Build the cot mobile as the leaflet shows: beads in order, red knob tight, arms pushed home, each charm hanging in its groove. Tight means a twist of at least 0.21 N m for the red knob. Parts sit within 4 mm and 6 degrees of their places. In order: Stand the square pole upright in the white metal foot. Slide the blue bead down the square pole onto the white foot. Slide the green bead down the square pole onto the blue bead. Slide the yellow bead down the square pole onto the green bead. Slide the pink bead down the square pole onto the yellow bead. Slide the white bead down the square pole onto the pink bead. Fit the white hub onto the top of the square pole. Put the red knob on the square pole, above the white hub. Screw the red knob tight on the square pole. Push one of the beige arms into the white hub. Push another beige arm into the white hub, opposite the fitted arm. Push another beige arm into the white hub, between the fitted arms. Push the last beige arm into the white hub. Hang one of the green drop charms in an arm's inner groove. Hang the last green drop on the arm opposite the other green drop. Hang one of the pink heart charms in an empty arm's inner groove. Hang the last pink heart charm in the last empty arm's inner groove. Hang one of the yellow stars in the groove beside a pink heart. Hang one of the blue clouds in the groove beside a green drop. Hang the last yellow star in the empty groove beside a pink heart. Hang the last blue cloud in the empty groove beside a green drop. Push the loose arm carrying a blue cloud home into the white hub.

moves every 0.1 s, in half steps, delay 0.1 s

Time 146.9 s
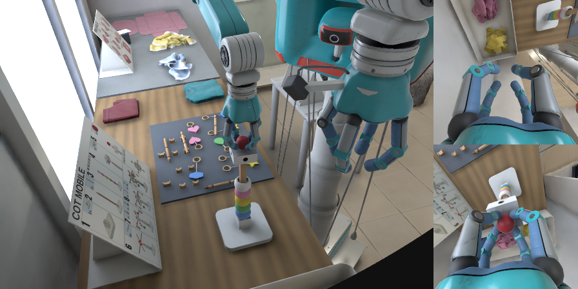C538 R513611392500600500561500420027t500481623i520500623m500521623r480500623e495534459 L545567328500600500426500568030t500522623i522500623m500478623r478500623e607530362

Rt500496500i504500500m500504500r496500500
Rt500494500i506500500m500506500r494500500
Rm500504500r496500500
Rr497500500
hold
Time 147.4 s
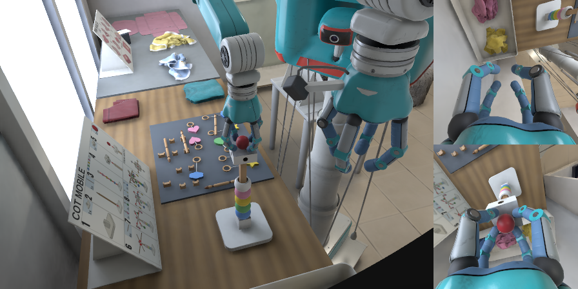C538 R513611392500600500561500420038t500475623i525500623m500526623r475500623e495534459 L545567328500600500426500568030t500522623i522500623m500478623r478500623e607530362

hold
R501494502
R501494502500496500500
R501494502500482500500
R501496502500462500500
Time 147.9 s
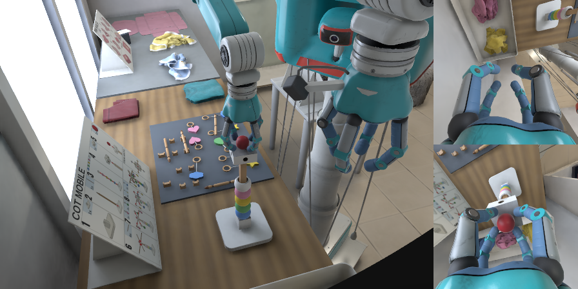C538 R513611392500600500561500421039t500474623i527500623m500527623r473500623e495534459 L545567328500600500426500568030t500522623i522500623m500478623r478500623e607530362

R501496502500432500500
R503498501500404500500
R503498501500392500500
R503498501500390500500
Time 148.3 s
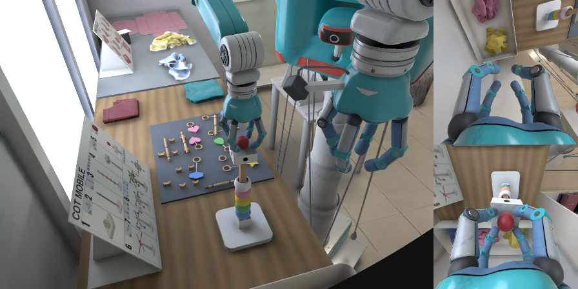C538 R513611392501600500591500460039t500474623i527500623m500527623r473500623e494536460 L545567328500600500426500568030t500522623i522500623m500478623r478500623e607530362

R501498502500390500500
R501496502500390500500
R501496502498390501500
R503498501500392500500
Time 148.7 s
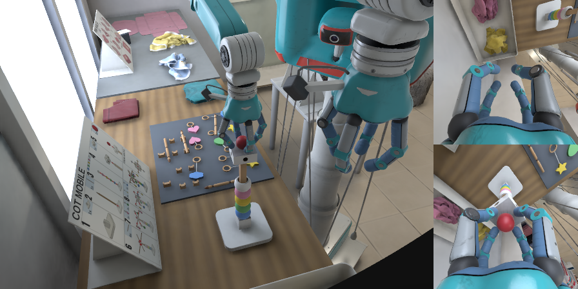C538 R513611392500600500591500541039t500474623i527500623m500527623r473500623e493539460 L545567328500600500426500568030t500522623i522500623m500478623r478500623e607530362

R501498502500390500500
R503496501500390500500
R501498504500390500500
R501498504500390500500
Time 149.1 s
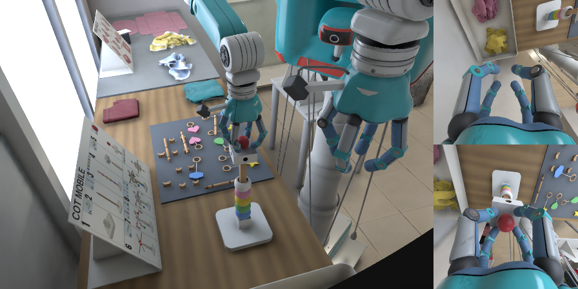C538 R513611392500600500531500595039t500474623i527500623m500527623r473500623e492541461 L545567328500600500426500568030t500522623i522500623m500478623r478500623e607530362

R501498502500390500500
R503496501500390500500
R503496501500392500500
R501498502500392500500
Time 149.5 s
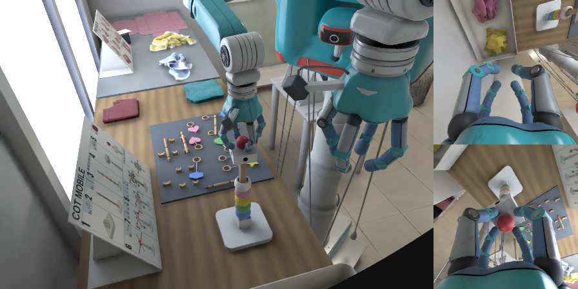C538 R513611392500600500450500587039t500474623i527500623m500527623r473500623e492543461 L545567328500600500426500568030t500522623i522500623m500478623r478500623e607530362

R501498502500390500500
R503498501500390500500
R503496501500390500500
R501496502500390500500
